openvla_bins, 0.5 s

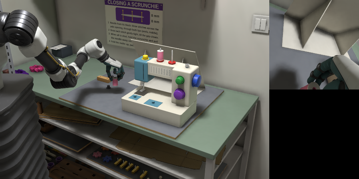R -108 -62 1707, 2 91 42, 94 -16 30, 22, tips 15 27 124, 24 63 125, 6 64 125, -10 42 56, -22 41 51. Base. Camera 1570, -2 -91 -42

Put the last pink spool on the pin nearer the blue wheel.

165 81 114 138 137 129 18 128 129 128 128 128 128 128 127 128 128 129 128 128 128 128 128 128 128
